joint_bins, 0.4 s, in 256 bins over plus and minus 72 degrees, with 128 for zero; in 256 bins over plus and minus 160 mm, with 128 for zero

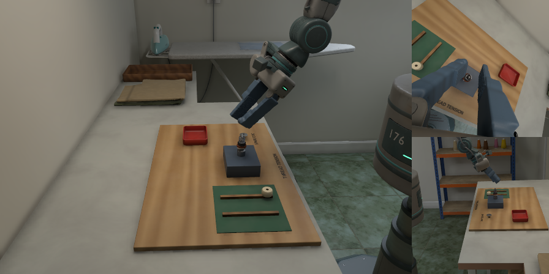R joints 13 33 129 -2 -21 164, 581 -126 157, 61 -13 -78, 3 -98 19, 27. Torso joints 253. Camera 874 569 472, -26 -86 -45, -96 29 -1

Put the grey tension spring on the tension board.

129 135 127 127 121 134 77 128
